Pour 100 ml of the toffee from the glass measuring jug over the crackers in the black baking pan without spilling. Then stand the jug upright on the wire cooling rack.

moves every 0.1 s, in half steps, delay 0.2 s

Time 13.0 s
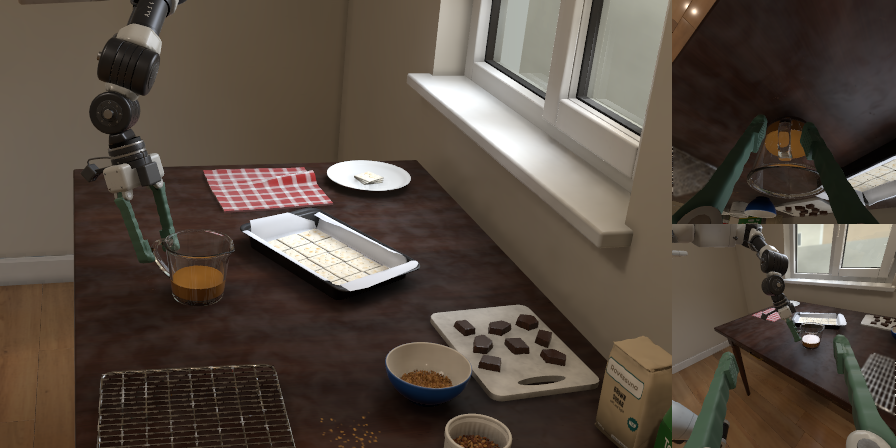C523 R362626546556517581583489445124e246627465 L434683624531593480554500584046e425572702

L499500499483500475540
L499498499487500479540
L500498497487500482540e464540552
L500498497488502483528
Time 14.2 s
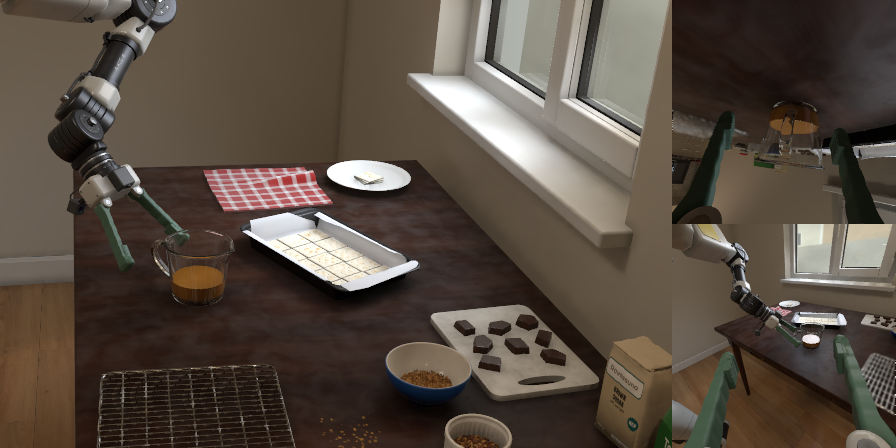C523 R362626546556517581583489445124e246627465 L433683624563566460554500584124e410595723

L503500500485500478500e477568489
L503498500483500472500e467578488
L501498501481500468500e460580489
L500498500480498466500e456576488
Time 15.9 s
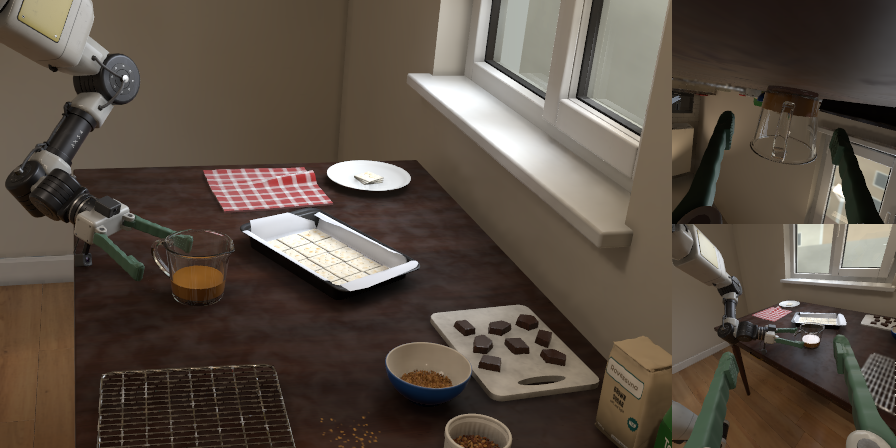C523 R362626546556517581583489445124e246627465 L439685623587523456545500589124e391632715

L545518485500494500500e487518485
L542514485e493512490
L542514485e496508493
L539512485501500501500e501504490
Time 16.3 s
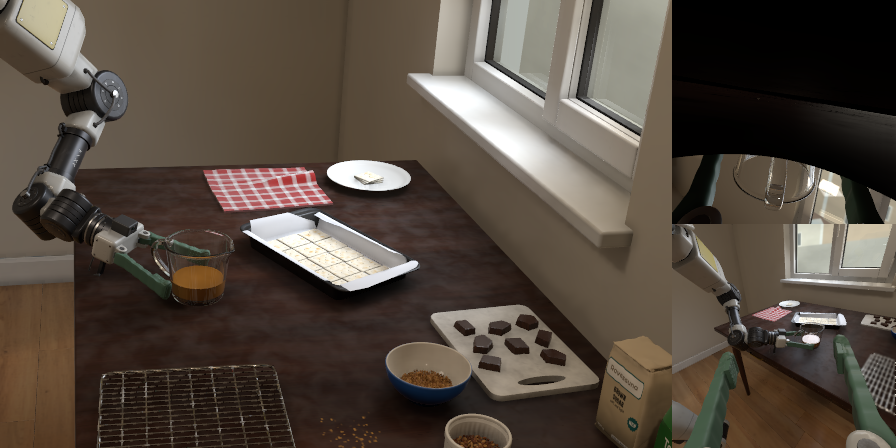C523 R362626546556517581583489445124e246627465 L449691620591523465536500593124e386640710

L531508488
L522506491
hold
hold
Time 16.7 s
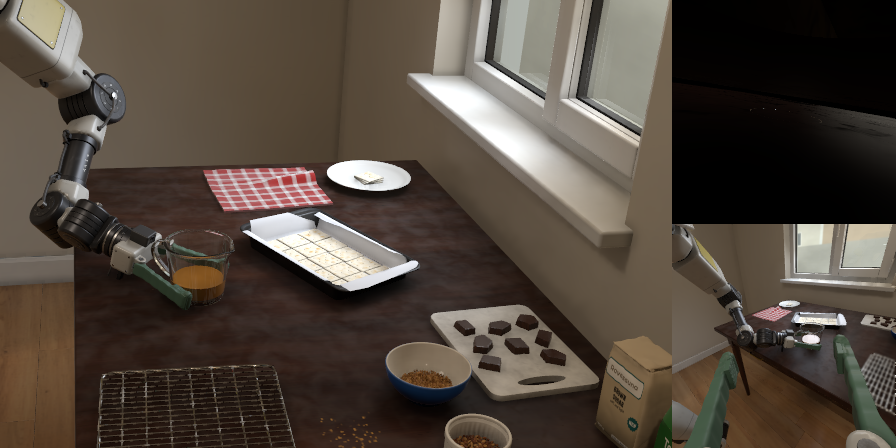C523 R362626546556517581583489445124e246627465 L458693617591523465536499593124e386641708

hold
L500500500500500500460
L500500500500500500460
L500500500500500500460
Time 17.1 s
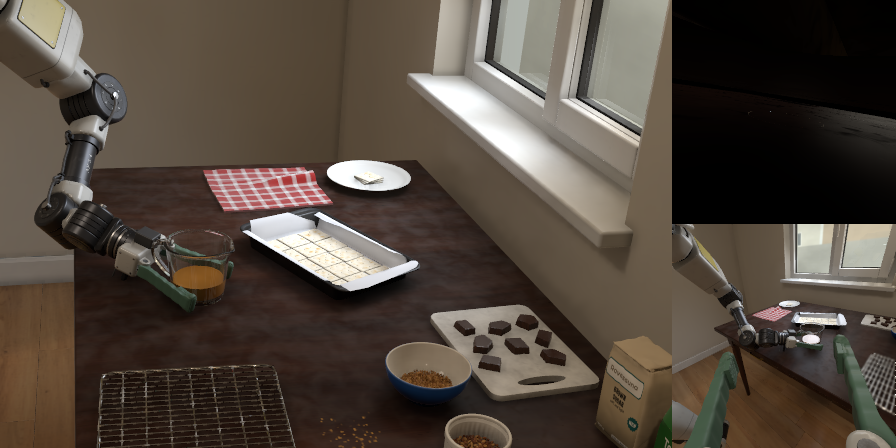C523 R362626546556517581583489445124e246627465 L459694616591524465536499593124e387641708

L500500500500500500460
L501502501500500500490
L501502501500500500490
L501502501500500500490
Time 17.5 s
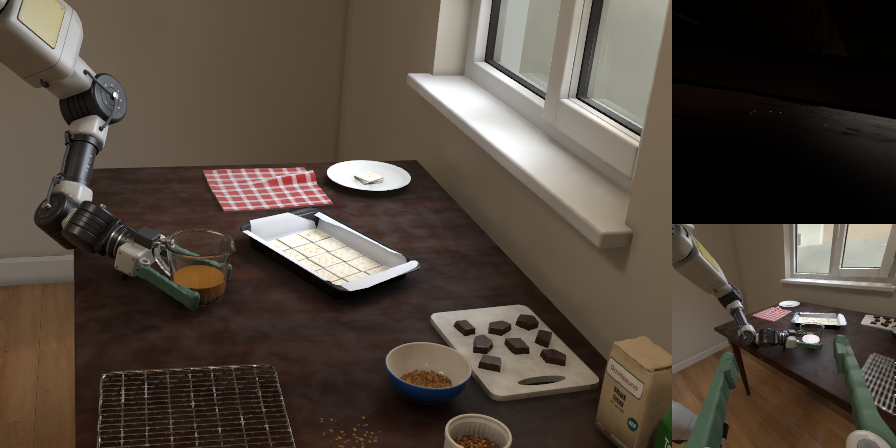C523 R362626546556517581583489445124e246627465 L459694616591524465536499593105e387641708

hold
hold
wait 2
L501488501
L503472503
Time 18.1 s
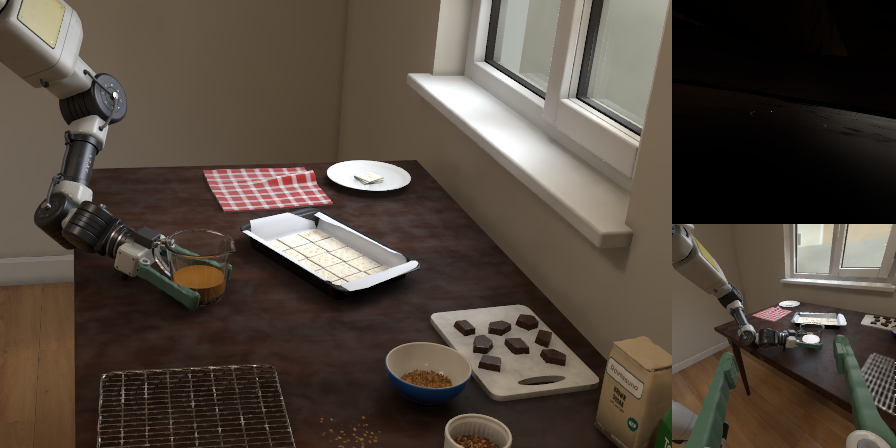C523 R362626546556517581583489445124e246627465 L459694616591524465536499593105e387641708

L504450504
L503434506
L506430508
L512432514500498503500
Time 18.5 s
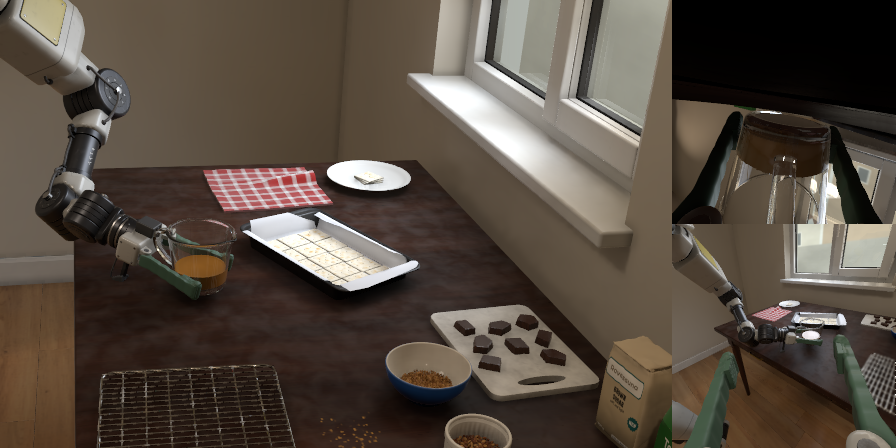C523 R362626546556517581583489445124e246627465 L459689617591524465536499593105e388639710

L522434526502494507500e526458528
L533436538503490511500e532446531
L543444550505488515500
L548452557506486520500
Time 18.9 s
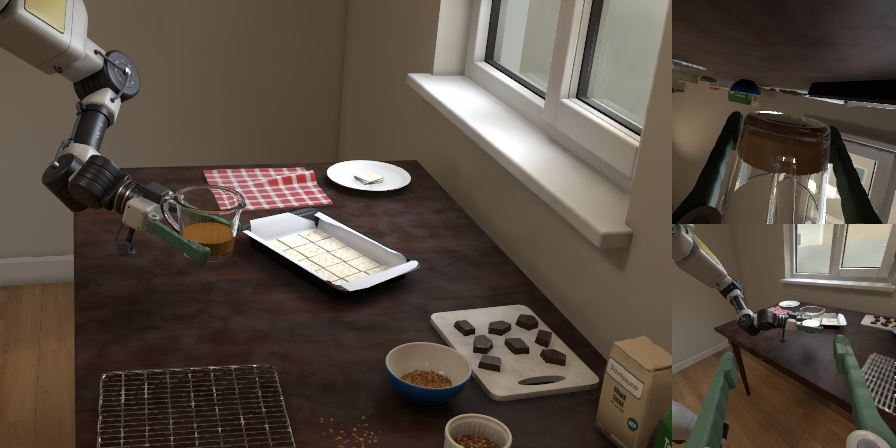C523 R362626546556517581583489445124e246627465 L463673622591528468533500594105e392632716

L540466547505488518500e526428536
L527478532503492514500e519438529
L519486527504494513500e512448525
L517486525503494514500e506450525
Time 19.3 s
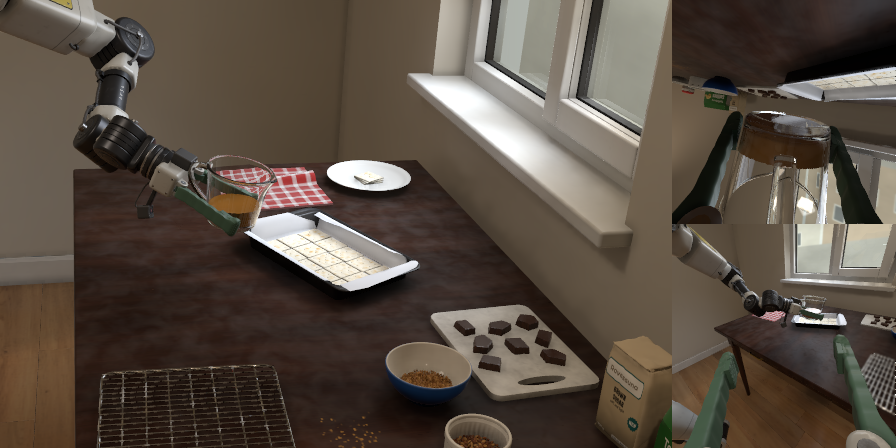C523 R362626546556517581583489445124e246627465 L472665632589540478524500597105e398617724

L516484524502494513500e503452525
L513488521502494513500
L510492518502496513500
L510492515502496513500
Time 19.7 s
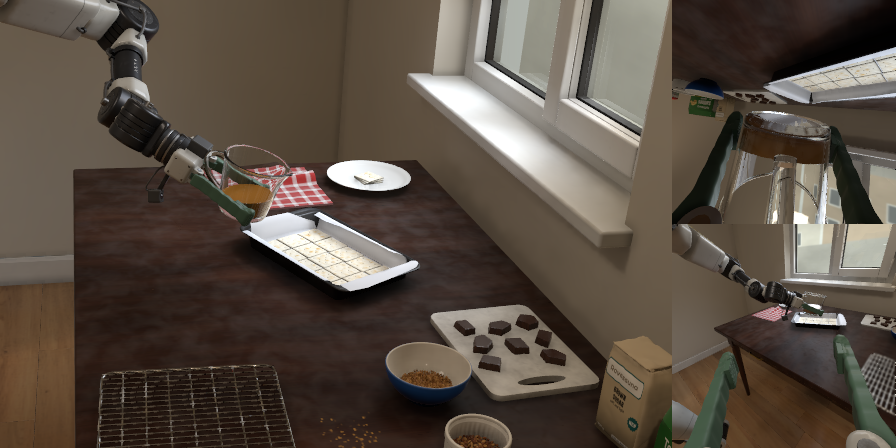C523 R362626546556517581583489445124e246627465 L477662637586548484519500598105e400607729

L509494517503496511500
L510494518503496511500e508490497
L512494517502496513500e513490493
L514494517502496516500e517494486
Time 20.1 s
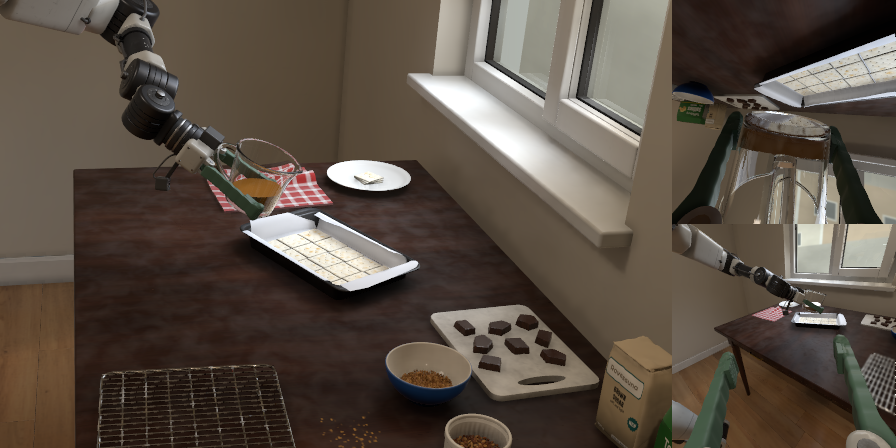C523 R362626546556517581583489445124e246627465 L480661641582555487516499599105e400602731

L514496520503494517500e522498480
L515498522503492517500e525498474
L517496525503492520500e526496473
L522496529503492528500e531496466
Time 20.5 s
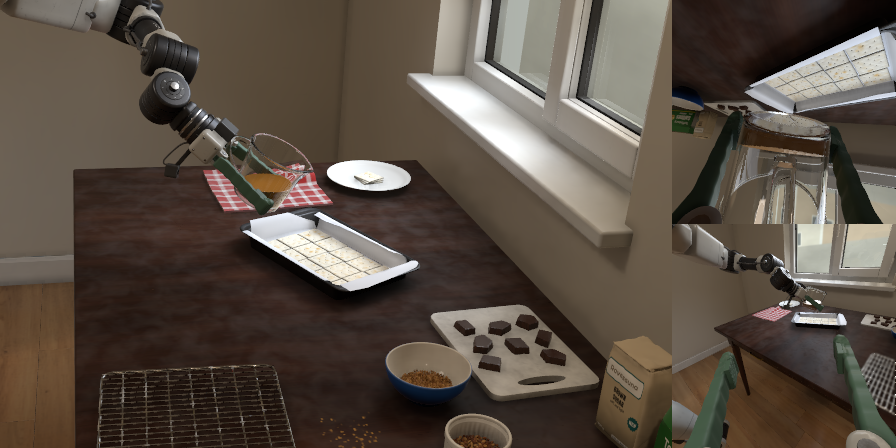C523 R362626546556517581583489445124e246627465 L483660645576564490512500599105e403601729

L525496535503490534500e535496458
L523498534503490534500e536490457
L523498531503490534500e537480458
L523496531502492535500e539468457
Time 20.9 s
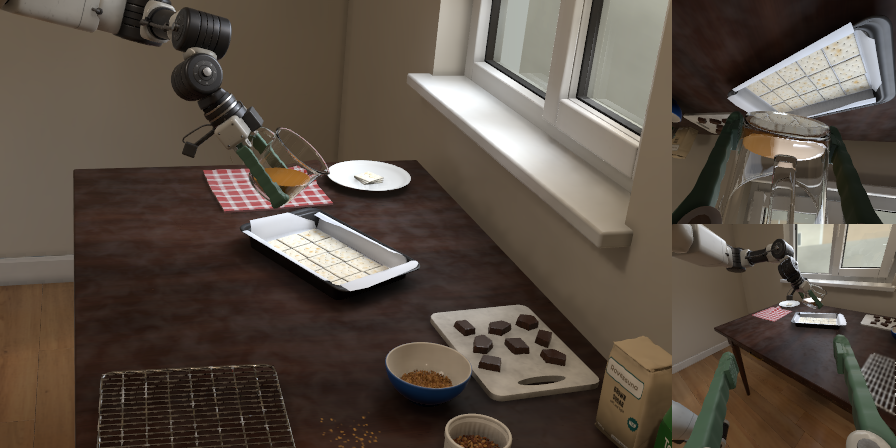C523 R362626546556517581583489445124e246627465 L487660651564577495507500600105e409599722

L522494529501492531500e536460463
L517494525500492525500e529454473
L512494517500494517500e522462477
L506492508e511478488
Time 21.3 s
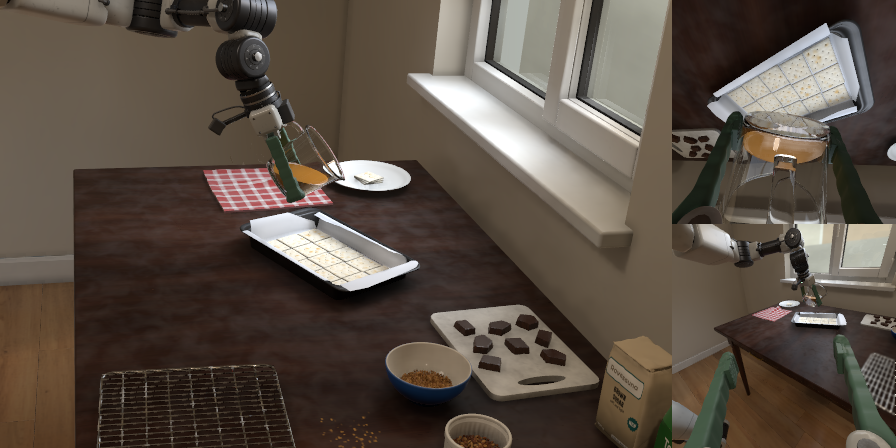C523 R362626546556517581583489445124e246627465 L493661659540592500499500600105e417593714

Le501492501
hold
hold
hold
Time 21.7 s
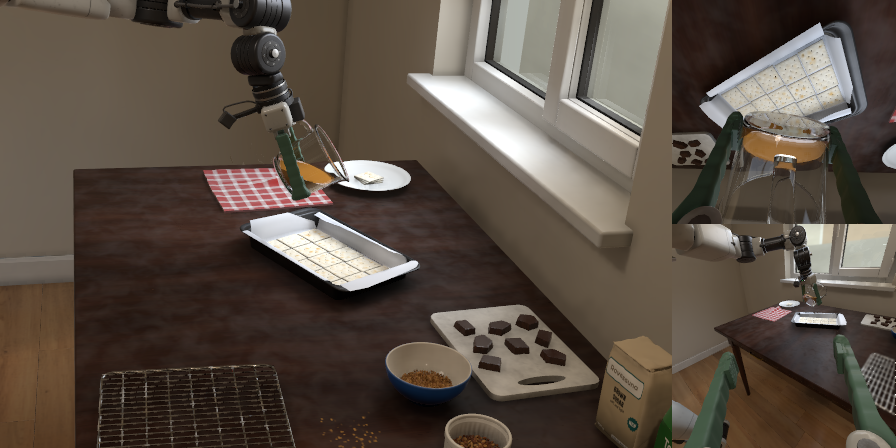C523 R362626546556517581583489445124e246627465 L495661660535594501497500600105e419588711

hold
hold
L499494499
hold
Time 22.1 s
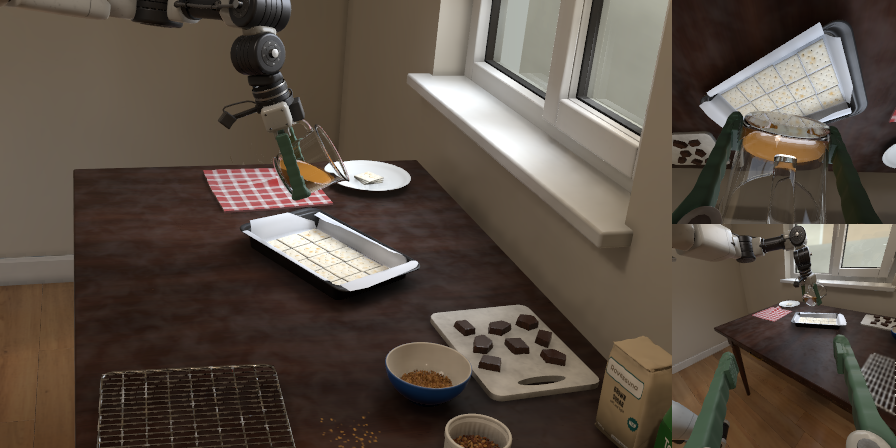C523 R362626546556517581583489445124e246627465 L495660660535594501498500600105e419588711

hold
hold
hold
hold
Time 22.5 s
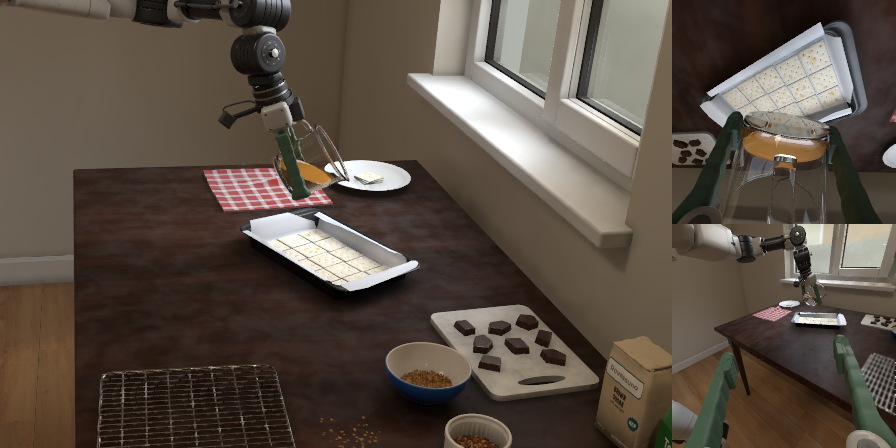C523 R362626546556517581583489445124e246627465 L495660660535594501498500600105e419588711

hold
hold
hold
L501494501496488493500e496494510
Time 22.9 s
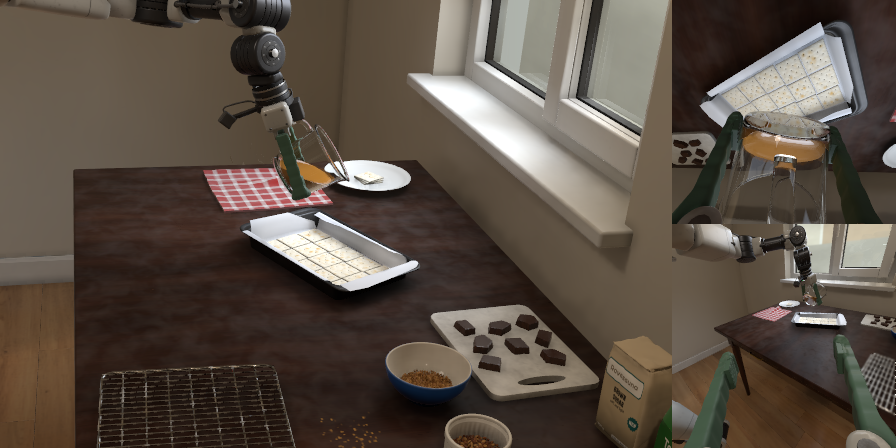C523 R362626546556517581583489445124e246627465 L495660660535594501498500600105e419588711

L504492501491476486500
L507490501487466479500
L510490501484460476500
L511490503481460473500
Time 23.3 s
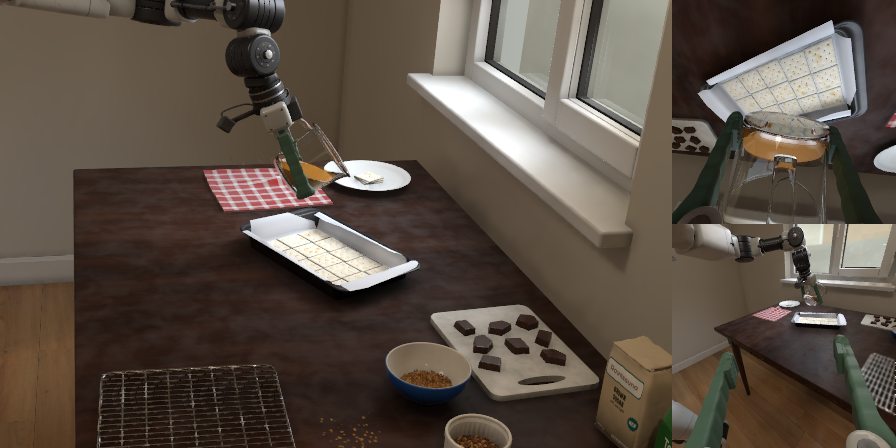C523 R362626546556517581583489445124e246627465 L495660660539592501489503599105e418588713

L511492503478460474500
L509490503477460472500
L510490501475462471500
L511490503474462472500
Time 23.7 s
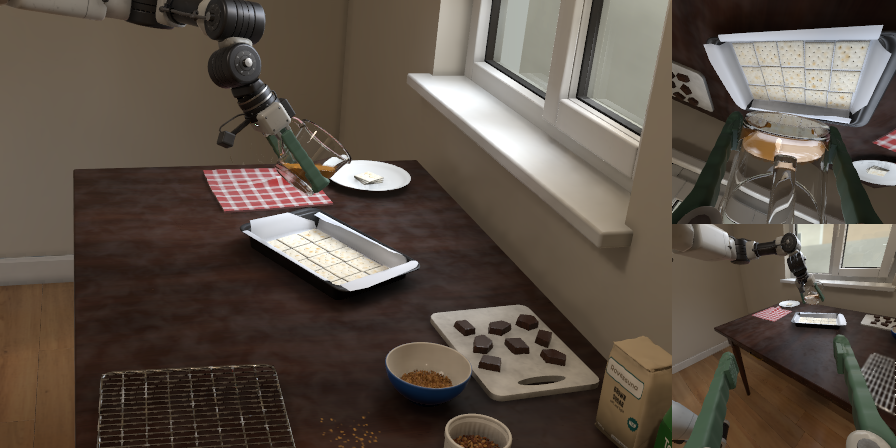C523 R362626546556517581583489445124e246627465 L498659661558582504458525587105e415590718

L511490503473464474500
L511490503473466471500
L510490501471468469500
L509490503468468469500e485504516
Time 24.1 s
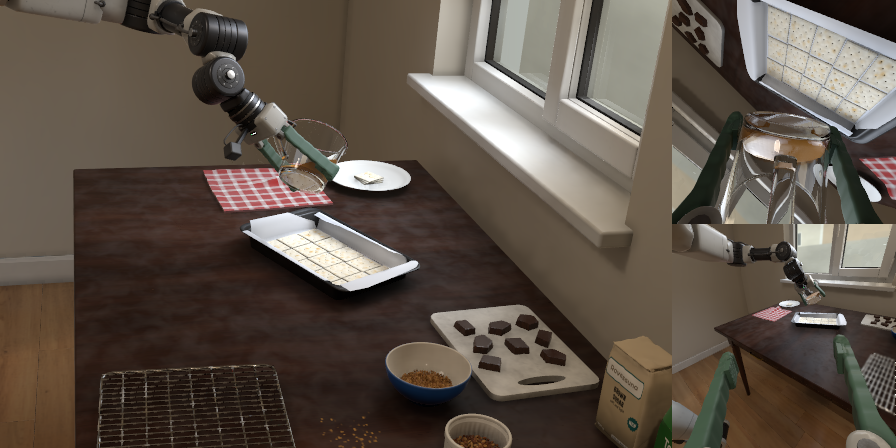C523 R362626546556517581583489445124e246627465 L501658661572569507444552565105e411593722

L509490503467470471500
L507492501468474472500
L507494501470478476500
L506492503471480478500
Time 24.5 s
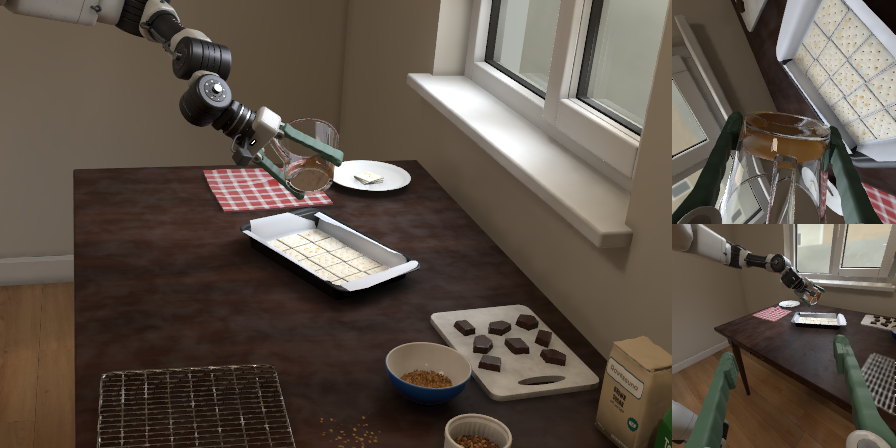C523 R362626546556517581583489445124e246627465 L504656662583555511445574539105e408595725

L504490501471482478500
L504492501471484478500
L506492500468484478500
L504492501468484478500
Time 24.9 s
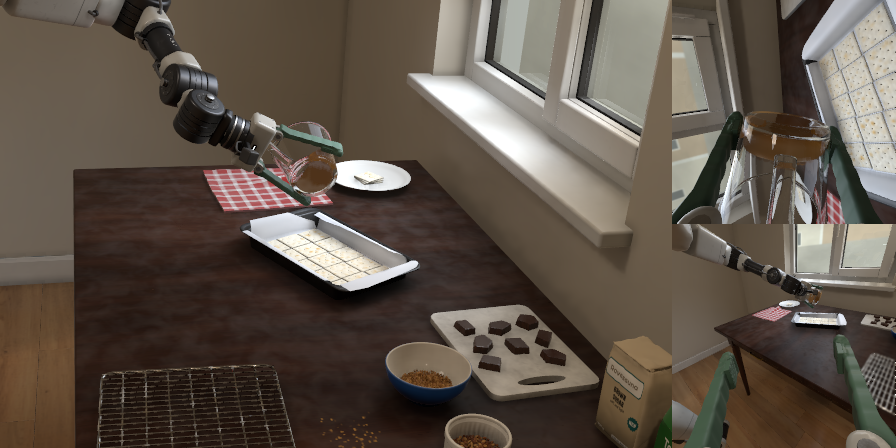C523 R362626546556517581583489445124e246627465 L505656662590542514457590508105e407596726

L504490501466482478500
L506492500460482475500
L507492501457484475500
L504490501456484474500
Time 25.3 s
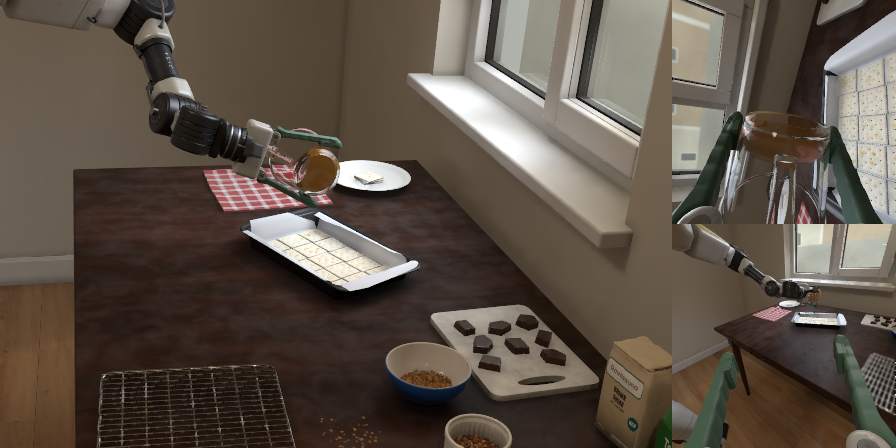C523 R362626546556517581583489445124e246627465 L506655663594531517473594479105e409598723

L503492500454486475500e514524466
L503494500453486477500e509524470
L504492501452488478500
L501494501452490481500
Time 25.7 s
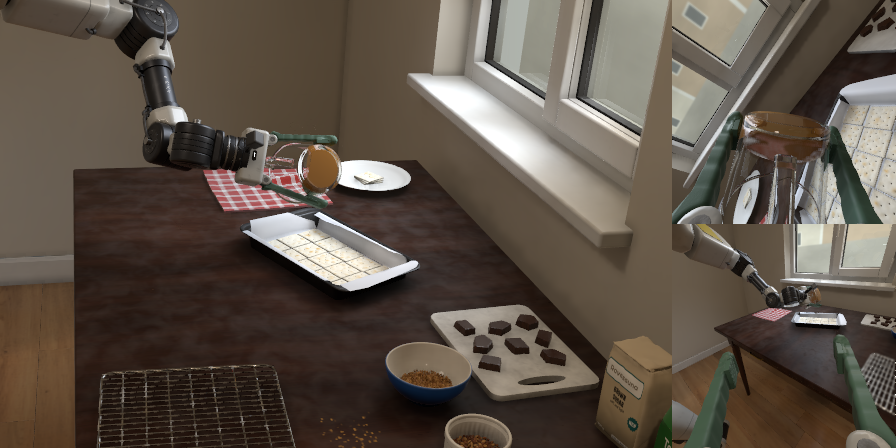C523 R362626546556517581583489445124e246627465 L508654663596519518493584446105e412603715

L500494500452492481500
L500496500450492482500
L499496499450492485500
L499496499450494485500e496514493
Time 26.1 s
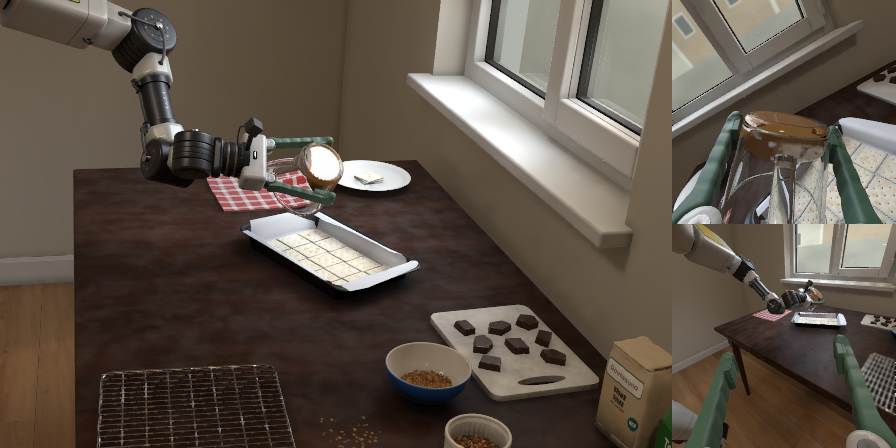C523 R362626546556517581583489445124e246627465 L508653663597512519509557418105e412609711

L500494500450496485500
L499496501450496485500
L497496500450496485500
L499498499449496484500
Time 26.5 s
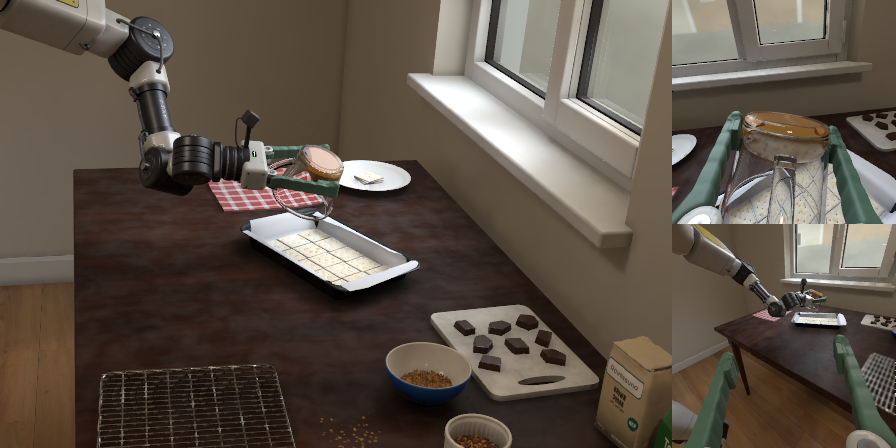C523 R362626546556517581583489445124e246627465 L508653663598508520517520404105e410613710

L499496499452496484500
L499496499457498487500e482532499
L499496499467500491500
L499496501483500495500
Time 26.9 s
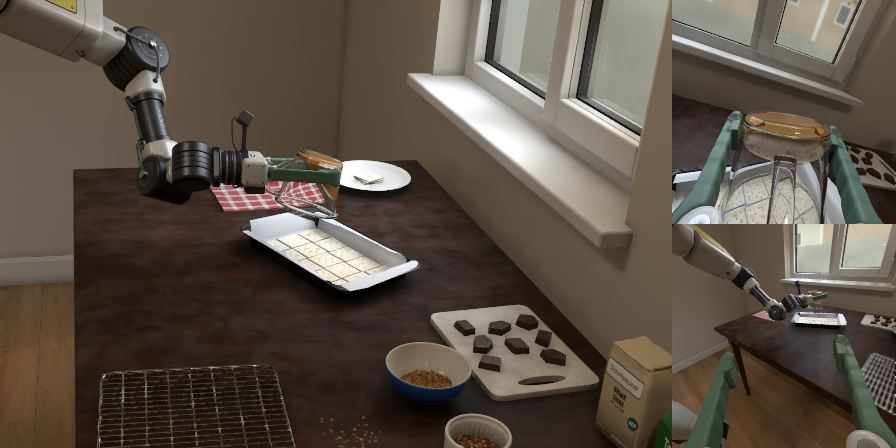C523 R362626546556517581583489445124e246627465 L508653663598504520520481404105e408618708

hold
hold
hold
hold
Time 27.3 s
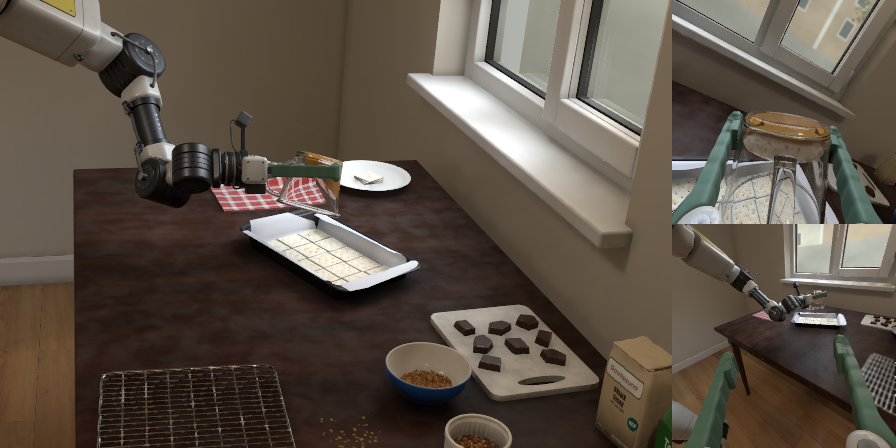C523 R362626546556517581583489445124e246627465 L508653663598503520519469407105e406621709

hold
hold
hold
hold
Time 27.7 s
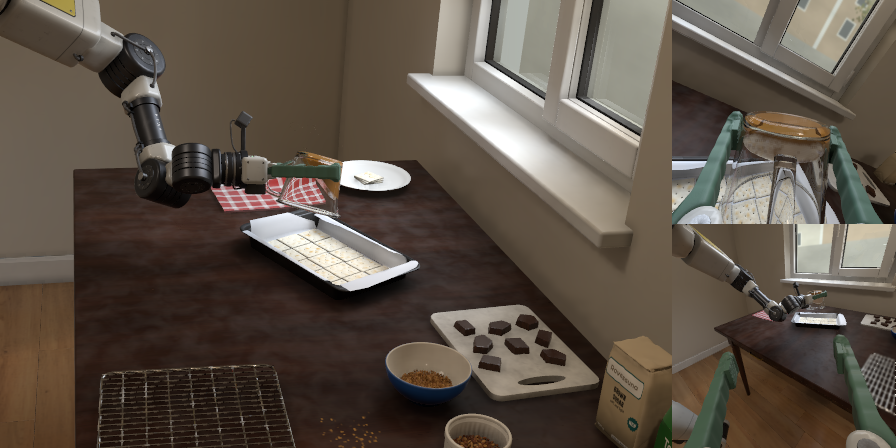C523 R362626546556517581583489445124e246627465 L508653663598503520519470407105e406621709

L497496500499500501500
hold
L499496499509500503500e492508500
L500498500528500505500e486518500
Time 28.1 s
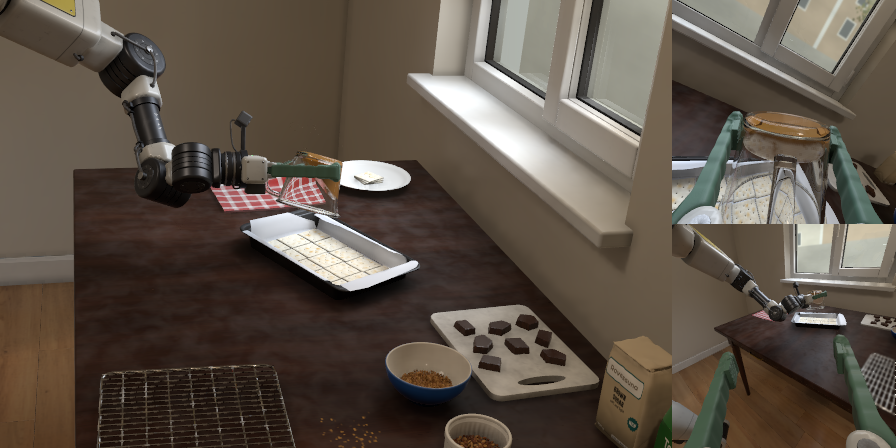C523 R362626546556517581583489445124e246627465 L508653663598503520520469407105e406621709

L499498501548502510500e484518502
L499498499567502514500
L499494499568502516500
L499496499555502512500e497504503
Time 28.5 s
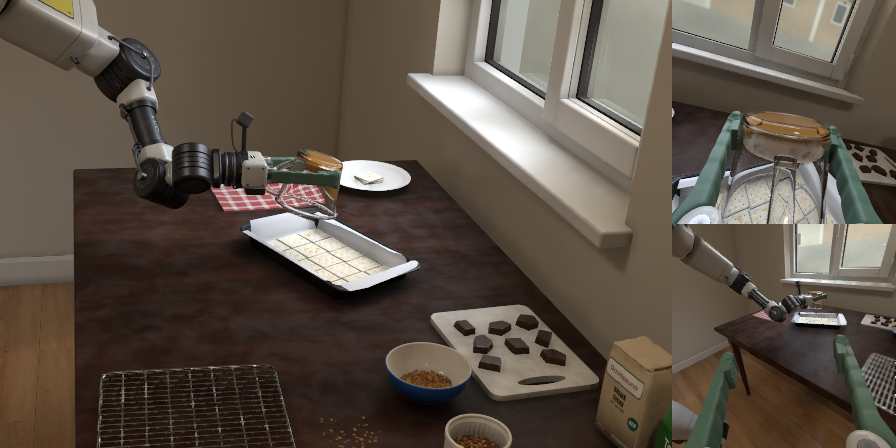C523 R362626546556517581583489445124e246627465 L508653663598503520520497402105e404624709

L499496499528502505500
L497498500491500497500
L500496503459498491500
L500498500436498488500
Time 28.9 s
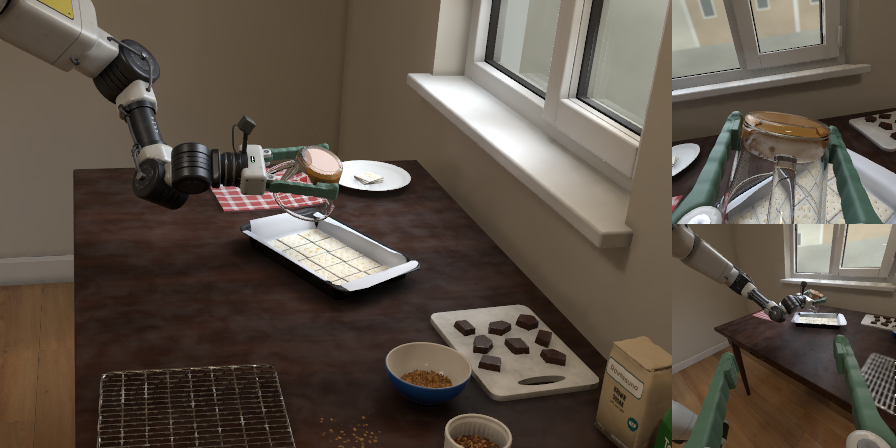C523 R362626546556517581583489445124e246627465 L508653663598503520518529406105e403625709

L499496499429498487500
L497496500439498488500
L497496500467500493500
L500496500511502503500
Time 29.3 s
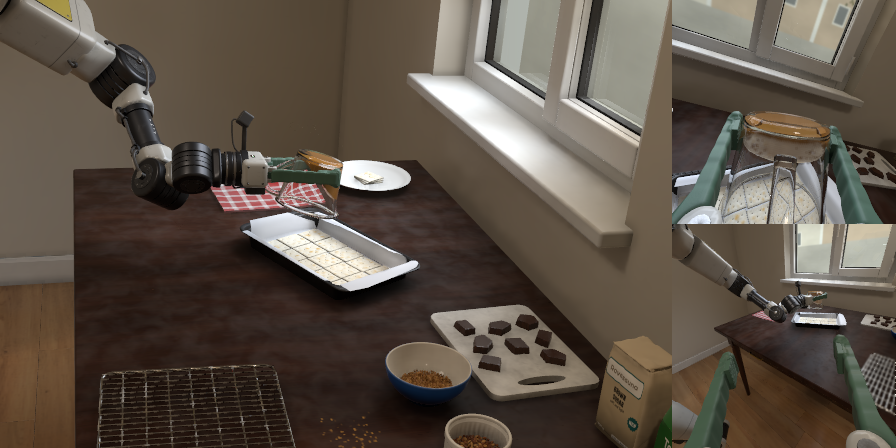C523 R362626546556517581583489445124e246627465 L508653663598503520520482404105e401627709

L500496500545502511500e511486500
L500498500567502514500
L500496500570502514500
L500496500555500512500
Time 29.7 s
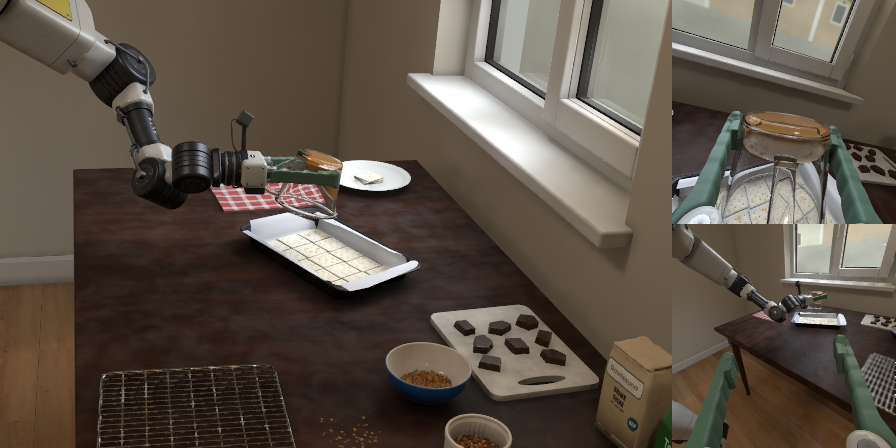C523 R362626546556517581583489445124e246627465 L508653663598503519519497402105e401627710

L497498500528500508500
L499496499493500499500e503496500
L499496499459500491500e500500500
L499496499435498487500
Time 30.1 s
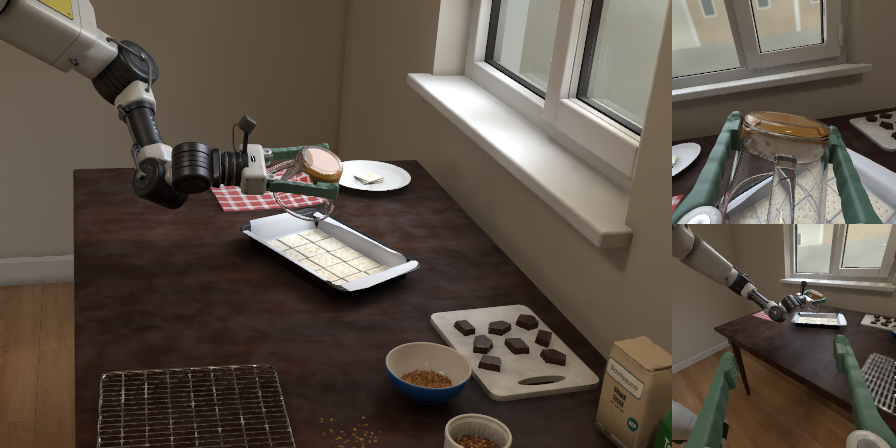C523 R362626546556517581583489445124e246627465 L508653663598503520518529406105e402625709

L497496500430498486500
L499496501439498488500
hold
L499496499509500503500
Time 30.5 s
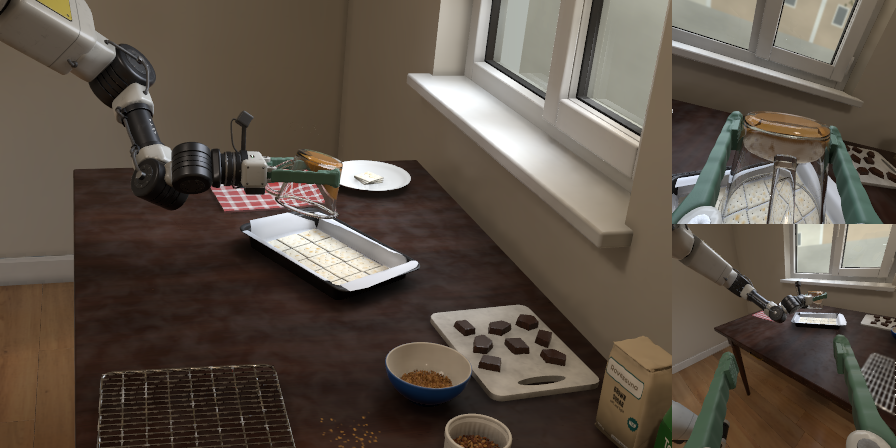C523 R362626546556517581583489445124e246627465 L508653663598503520520488403105e401627709

L499496499544502509500
L500496500567502514500e514484500
L500498500570502514500
L500496500555502512500
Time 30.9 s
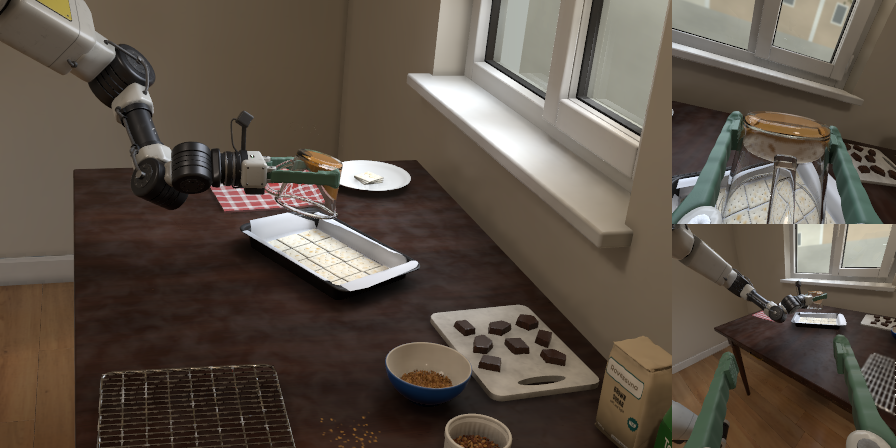C523 R362626546556517581583489445124e246627465 L508653663598503519520497402105e401627709

L499496501528500508500
L499494501493500499500
L499496499459498491500
L499498499435498487500e493508499
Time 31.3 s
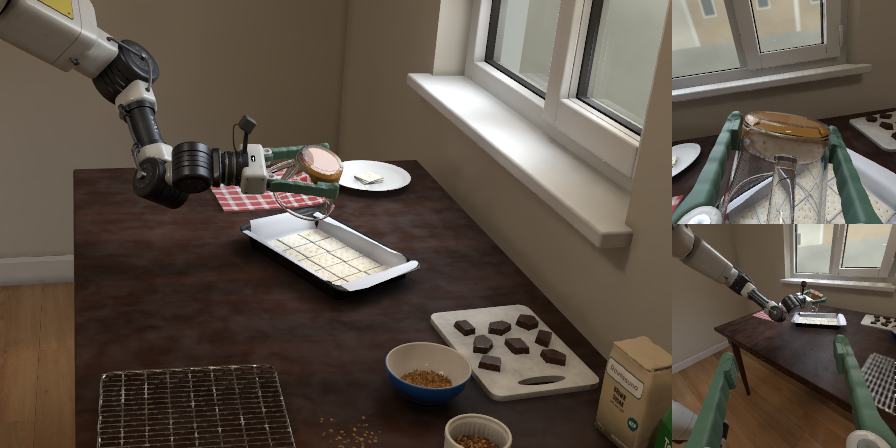C523 R362626546556517581583489445124e246627465 L508653663598503520518529406105e403625709

L500498500430498486500
L500496500442498488500
L499496499469500495500
L497496500509502503500
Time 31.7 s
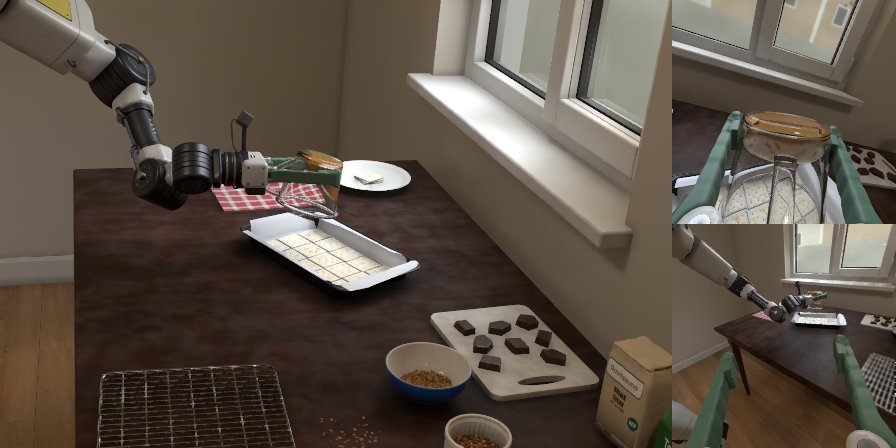C523 R362626546556517581583489445124e246627465 L508653663598503520520483404105e401627709

L499496501544502509500
L499496499567502514500e516486498
L499498499570502514500
L500496500555502512500
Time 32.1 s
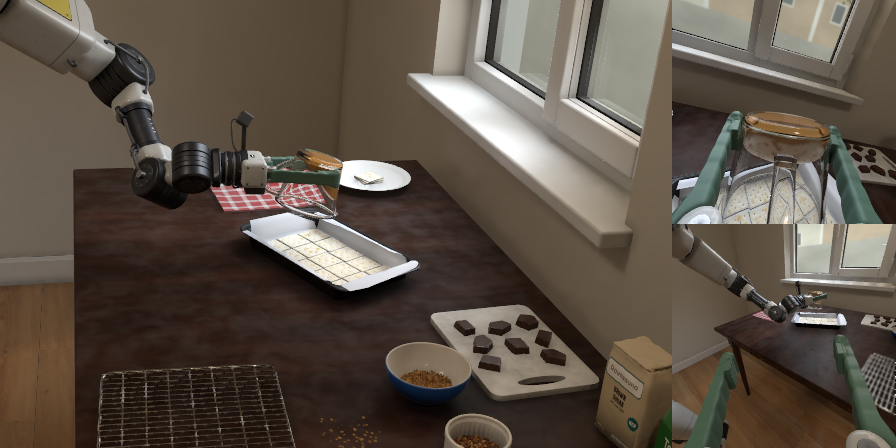C523 R362626546556517581583489445124e246627465 L508653663598503519519497402105e401627710

L500496500527500507500
L500496500492498500500
L499498499460498492500
L497496500436498486500e492508500
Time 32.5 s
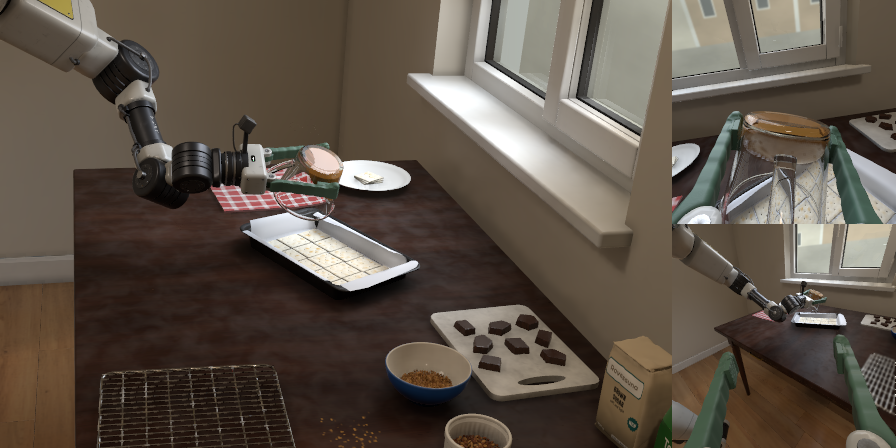C523 R362626546556517581583489445124e246627465 L508653663598503520518529406105e403625710

L497496500430498486500
L499496501439498488500
L499498499457500492500
L499496499482500496500
